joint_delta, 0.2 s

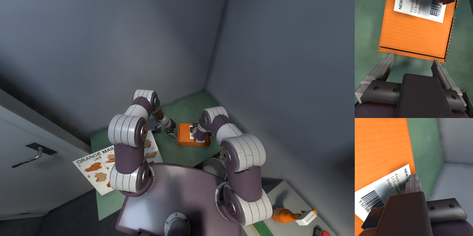R joints -25 47 48 81 14 -47 -91, 522 -19 874, 75 15 -64, 63 13 77, 0. L joints 4 39 51 74 68 30 -147, 443 115 865, 9 -46 -88, -98 -19 0, 93. Torso joints 802. Base. Head 12 54. Camera 11 15 1668, 57 12 -81, 20 -98 0

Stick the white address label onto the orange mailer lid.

R497494506510500496504501 L493497517492521484479501 T499
